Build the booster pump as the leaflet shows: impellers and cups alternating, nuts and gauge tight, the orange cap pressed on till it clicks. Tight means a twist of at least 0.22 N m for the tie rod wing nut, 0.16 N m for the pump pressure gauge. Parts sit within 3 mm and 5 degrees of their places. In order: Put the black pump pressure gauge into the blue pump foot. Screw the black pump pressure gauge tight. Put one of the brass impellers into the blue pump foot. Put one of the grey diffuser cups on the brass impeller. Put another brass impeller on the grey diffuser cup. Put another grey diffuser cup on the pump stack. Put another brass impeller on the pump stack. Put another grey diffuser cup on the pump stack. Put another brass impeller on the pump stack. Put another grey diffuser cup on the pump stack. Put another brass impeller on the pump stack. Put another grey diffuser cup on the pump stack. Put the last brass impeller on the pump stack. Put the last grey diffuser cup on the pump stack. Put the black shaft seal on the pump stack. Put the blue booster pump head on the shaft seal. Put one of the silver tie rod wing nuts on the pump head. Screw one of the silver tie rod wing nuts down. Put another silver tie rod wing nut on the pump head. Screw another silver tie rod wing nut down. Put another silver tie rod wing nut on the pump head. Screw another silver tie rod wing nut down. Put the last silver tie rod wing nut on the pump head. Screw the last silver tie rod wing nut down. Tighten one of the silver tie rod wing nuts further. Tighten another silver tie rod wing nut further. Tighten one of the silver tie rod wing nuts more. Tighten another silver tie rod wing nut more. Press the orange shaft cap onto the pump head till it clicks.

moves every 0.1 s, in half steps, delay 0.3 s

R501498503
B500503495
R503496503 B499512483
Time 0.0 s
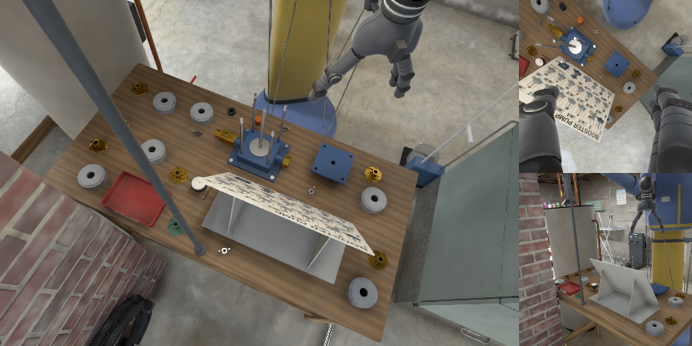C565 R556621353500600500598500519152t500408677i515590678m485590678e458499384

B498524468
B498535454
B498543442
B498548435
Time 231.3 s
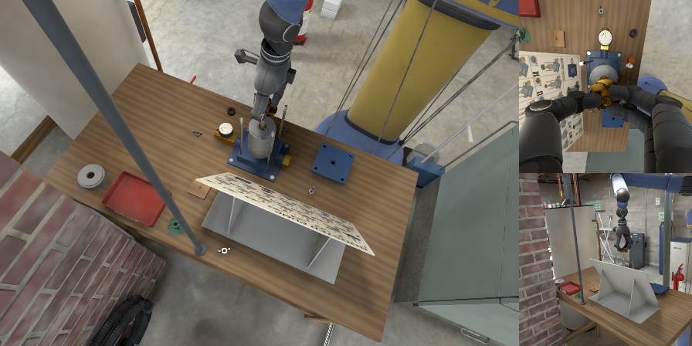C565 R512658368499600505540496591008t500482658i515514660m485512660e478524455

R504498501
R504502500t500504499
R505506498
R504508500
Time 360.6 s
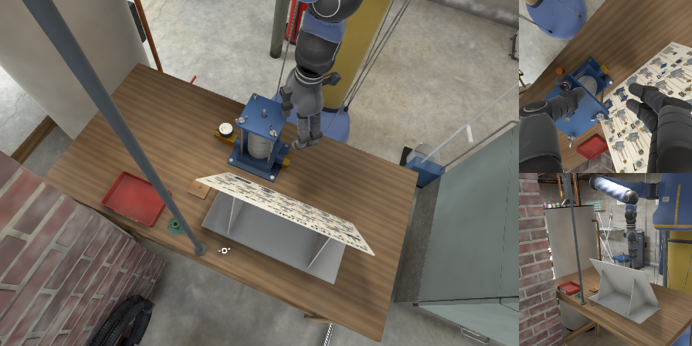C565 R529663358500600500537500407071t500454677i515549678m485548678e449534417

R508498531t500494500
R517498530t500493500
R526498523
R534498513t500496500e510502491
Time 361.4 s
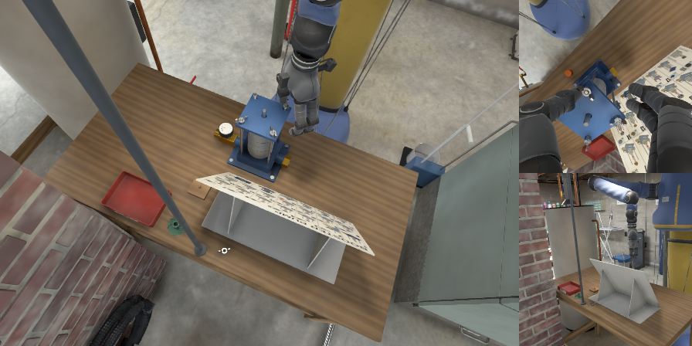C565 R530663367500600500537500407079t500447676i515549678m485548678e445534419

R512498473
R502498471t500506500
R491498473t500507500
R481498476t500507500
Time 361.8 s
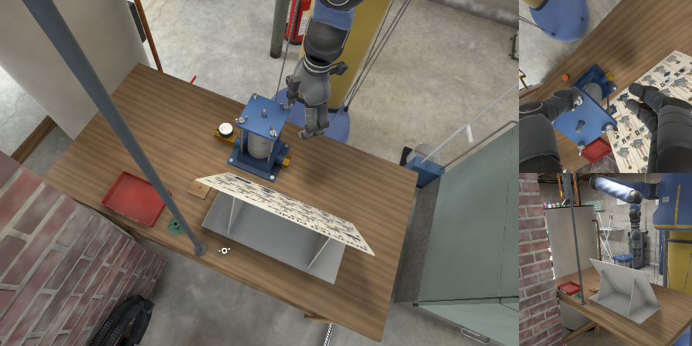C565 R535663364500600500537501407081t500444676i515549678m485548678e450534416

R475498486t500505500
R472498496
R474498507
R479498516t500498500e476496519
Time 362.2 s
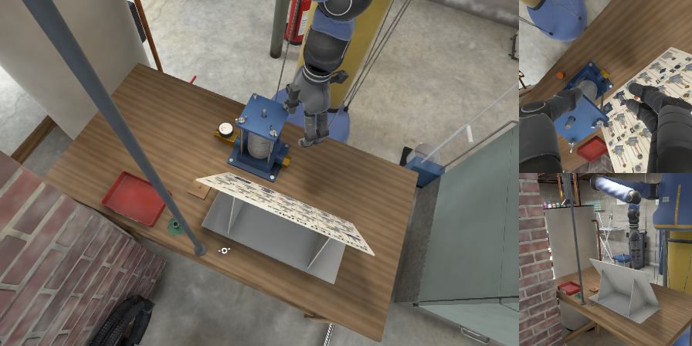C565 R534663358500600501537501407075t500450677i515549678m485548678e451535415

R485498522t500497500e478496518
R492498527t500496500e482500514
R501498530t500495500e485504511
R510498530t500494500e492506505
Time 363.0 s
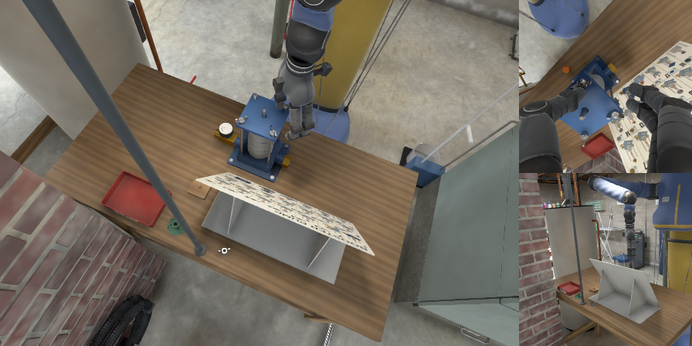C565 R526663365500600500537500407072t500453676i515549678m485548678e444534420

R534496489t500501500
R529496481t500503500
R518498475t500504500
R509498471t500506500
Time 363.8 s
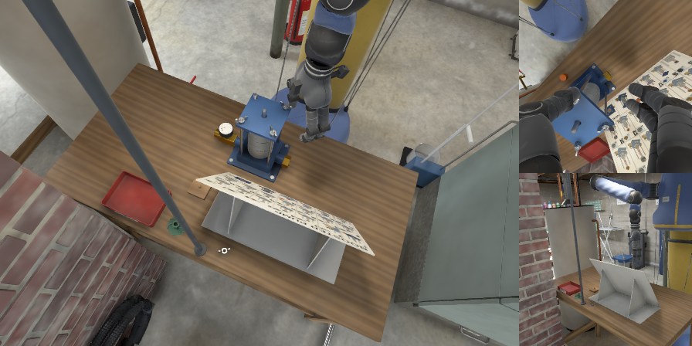C565 R535663362500600501537501407081t500445676i515549678m485548678e451535415

R472498500e482496514
R475498510e478496518
R480498518t500498500e478500518
R486498525t500496500e476502519
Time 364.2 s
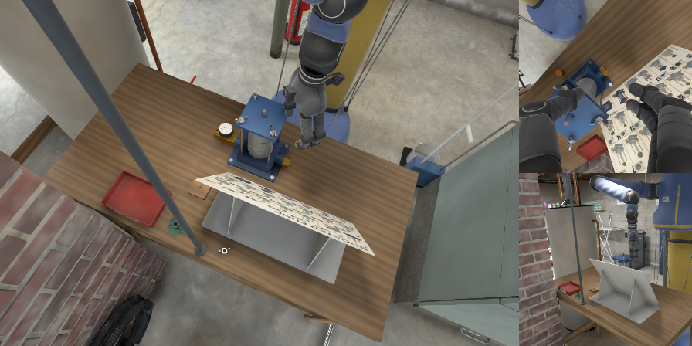C565 R531663358500600501537501407073t500453676i515549678m485548678e450535416

R498498529t500495500e485502511
R506498530t500494500
R515498527t500493501
R525498524
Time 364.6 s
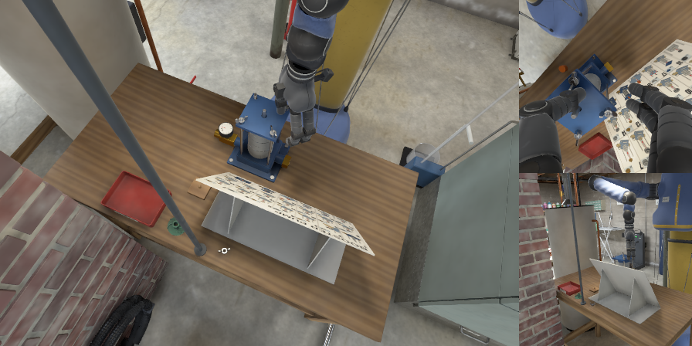C565 R526663362500600500537500407071t500455676i515549678m485548678e445534420

R532498516t500495501
R536500507
R528498500
R515498499t500501499
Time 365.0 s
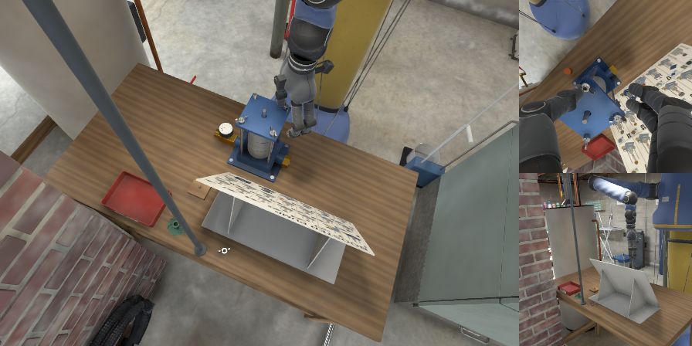C565 R528663366500600500537500407077t500449677i515549678m485548678e445534420

Rt500503499
Rt500504499
Rt500505500
R505496498t500505500
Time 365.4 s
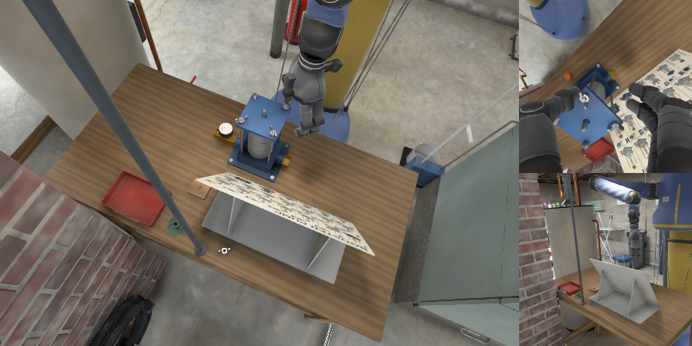C565 R532663367500600500537500407080t500445677i515549678m485548678e447535418

R514496490t500505500
R522498482t500505500
R519498477t500506500
R512498473e515498489
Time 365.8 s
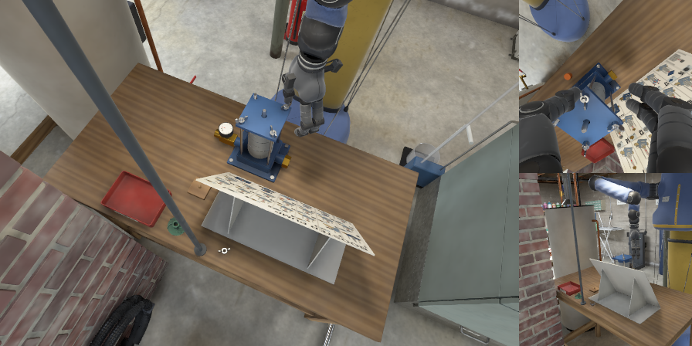C565 R532663367500600500537500407079t500447677i515549678m485548678e447535418

R501498470t500506500
R491498473
R482498480
R475498488
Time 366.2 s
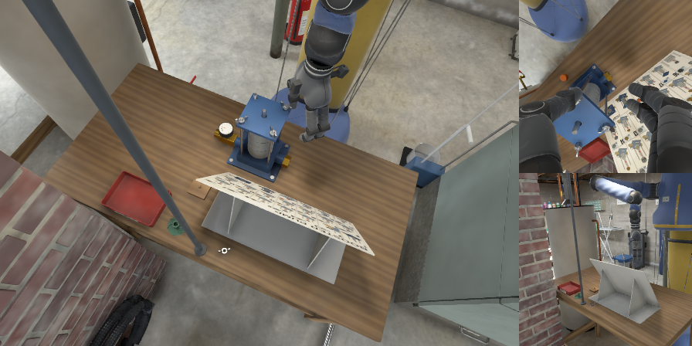C565 R536663362500600500537500407077t500449677i515549678m485548678e451535415

R471498498
R474498507t500498500
R478498518t500497500
R484498524t500495500
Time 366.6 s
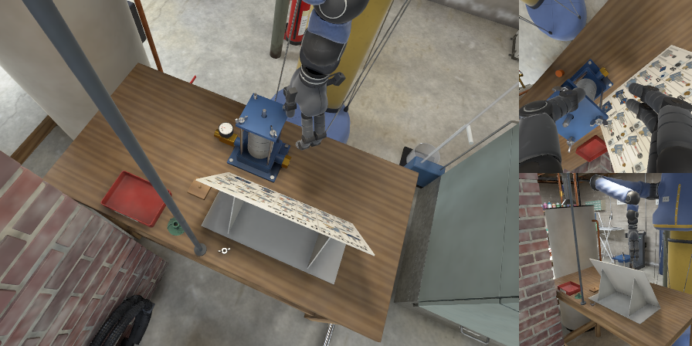C565 R532663358500600501537500407071t500454677i515549678m485548678e450535415

R494498528e484500513
R503498531t500494500e490496509
R513498528t500494500
R522498526t500493500
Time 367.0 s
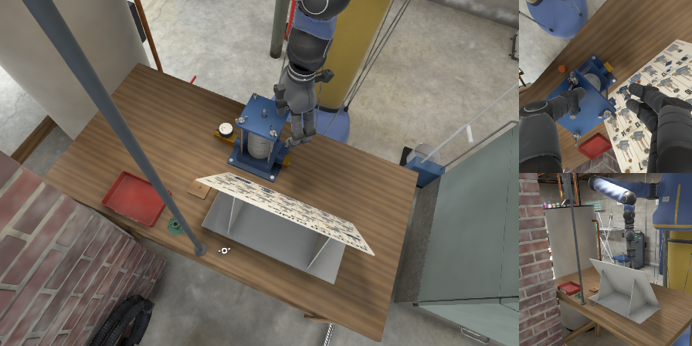C565 R526663360500600500537500407071t500455676i515549678m485548678e446535419

R530498518
R535498509
R537498499
R533498491t500501500
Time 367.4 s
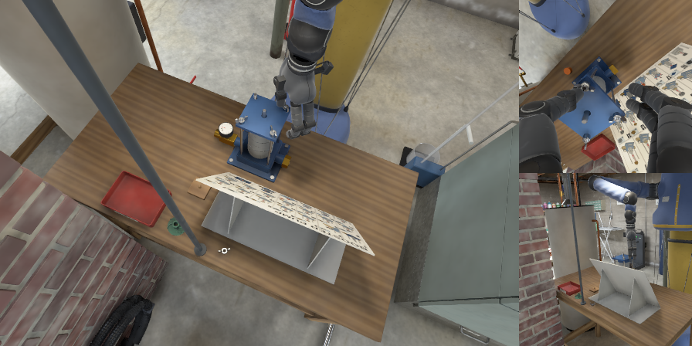C565 R527663366500600500537500407076t500450676i515549678m485548678e445534420

R517494496t500504500
R498490506t500506500
R489482507t500507500
R488472504t500506500
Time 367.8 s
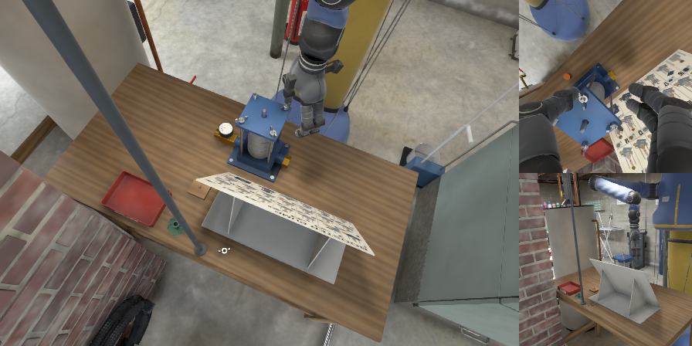C565 R533664366500600500537501407082t500443676i515549678m485548678e448535417

R495468502t500504500e491478512
R501472503t500501500
R504484501t500499500
R504492500
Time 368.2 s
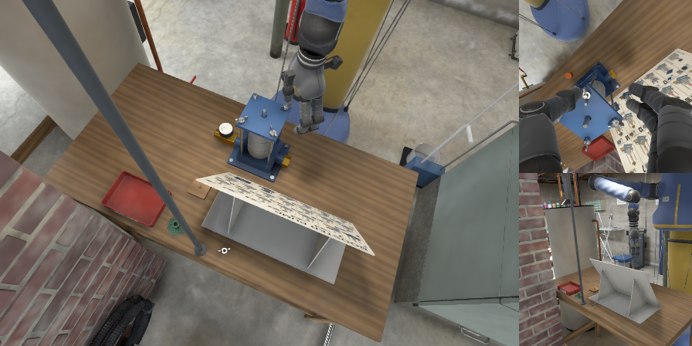C565 R531659367500600500537500407075t500450676i515549678m485548678e446531420

hold
hold
R503488503t500504497i500496497m500496497
R503476503t500510490i500488485m500488485
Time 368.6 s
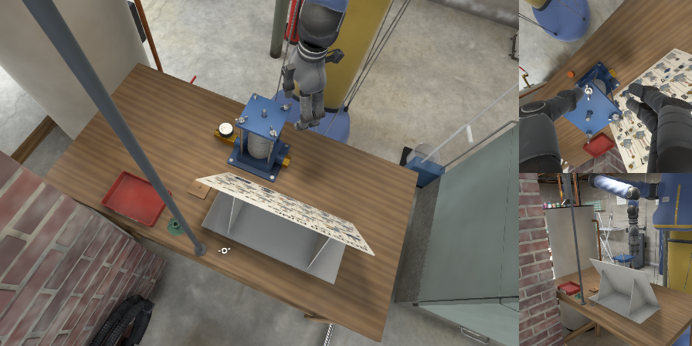C565 R531657367500600500537500407075t500450676i515549678m485548678e446530420

R504466501t500512485i500487483m500487483
R504460501t500511486i500489487m500489487e503460508
R502464501t500508492i500490495m500490495e508450507
R504470500i500490499m500490499e509458505
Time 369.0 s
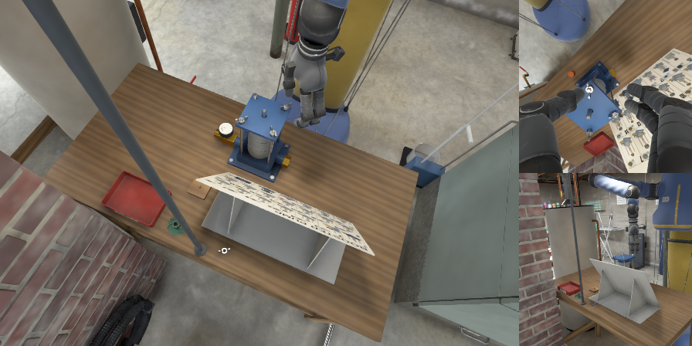C565 R531654367500600500537500407064t500455673i515542673m485542673e446529421

R504484501t500503499i500494499m500495500e502476505
Rt500504500i500495500m500495500
Rt500505500
Rt500503500i500500499m500500499
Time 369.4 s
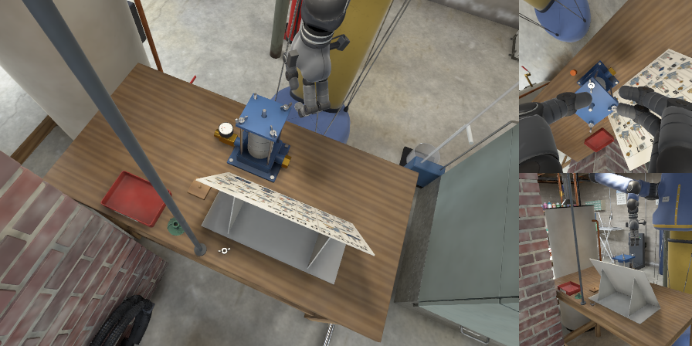C565 R531647367500600500537500407037t500468659i515528661m485527660e447519422

Rt500505499i500498499m500498499
Rt500500499i500499500m500499500 B500503500
Rt500503498i500496499m500496499 B500511500
Rt500501501i500500501m500500501 B500523500
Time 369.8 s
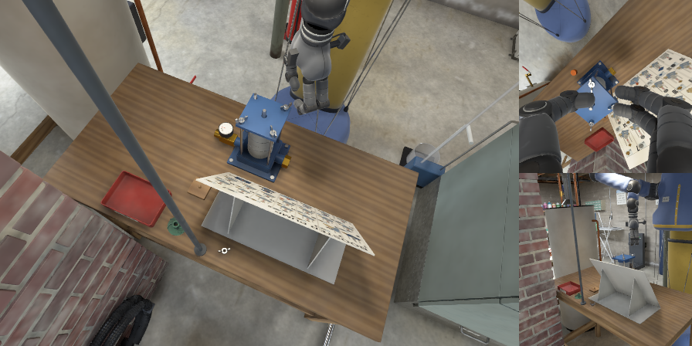C565 R531647367500600500537500407028t500473659i515523660m485523660e448518422

Rt500503500i500498500m500498500 B500534500
Rt500501502i500501501m500501501 B500544500
Rt500500501i500501500 B500553500
B500559499
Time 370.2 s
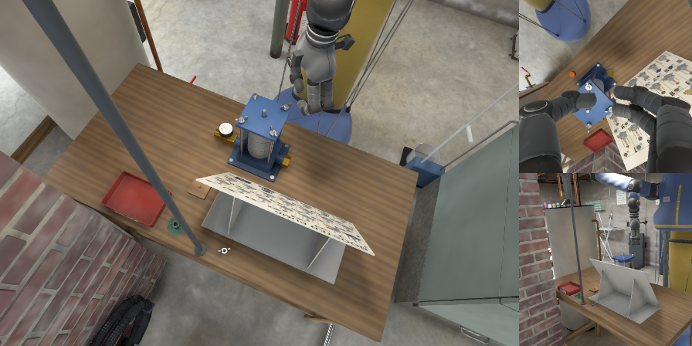C565 R535647366501600500537500407023t500475657i515521660m485521659e453518420

Rm500501500 B500562499
B500564500
B500563500
B500559500
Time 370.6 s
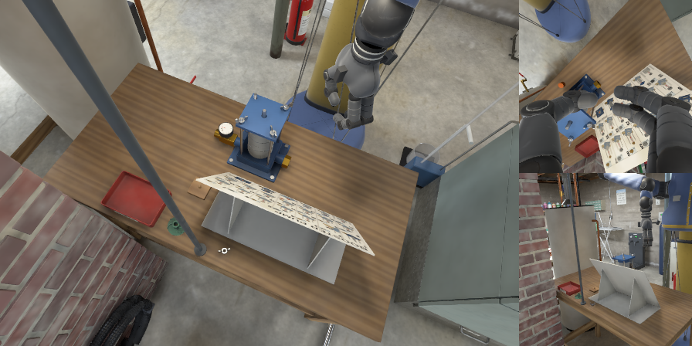C565 R557647356500600500537500407023t500476659i515522660m485522660e474518411

B500552500
B500544500
B500533500
B500521500
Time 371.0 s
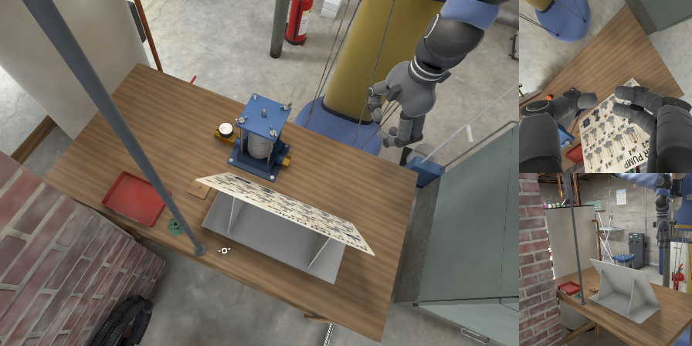C565 R581647346500600500537500407023t500476659i515522660m485522660e498518401

B500510501
hold
hold
hold
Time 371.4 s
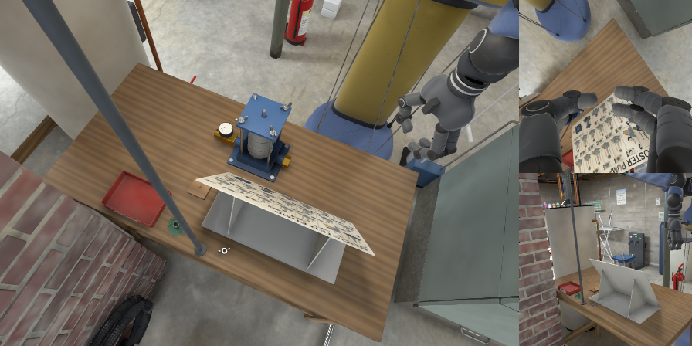C565 R595647340500600500537501407023t500476659i515522660m485522660e511518396

hold
hold
R504490500
R497482501
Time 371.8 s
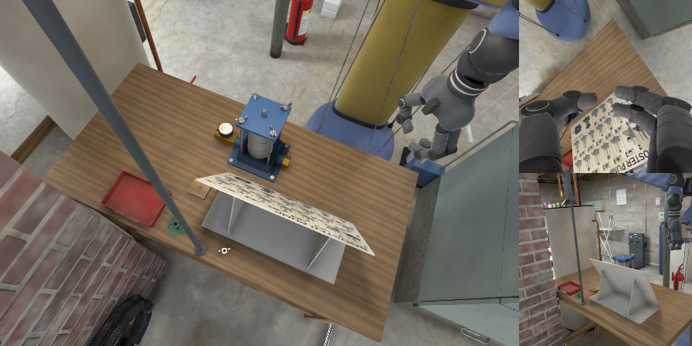C565 R595647340500600500537500407023t500476659i515522660m485522660e512518395

R482474496
R467472485
R446474473
R425478465e472490530
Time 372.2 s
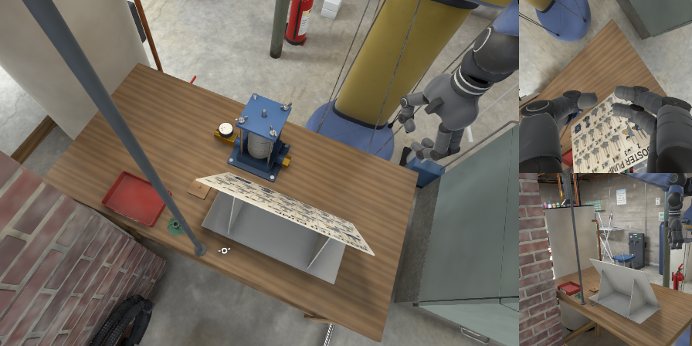C565 R595644340500600500537500407023t500476659i515522660m485522660e511516396

R407484456e468494533
R395492450e470502529
R389498448e474506524
R389498449e478506519
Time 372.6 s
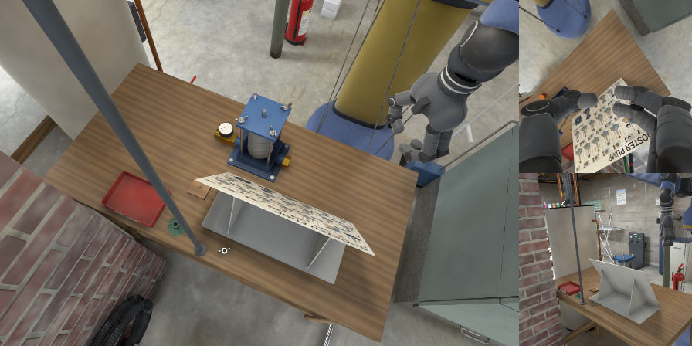C565 R583640334500600500537500407023t500476659i515522660m485522660e507514401

R391498450e481508516
R389496448e488510508
R391496448e496510500
R391498448499498502500e500512496
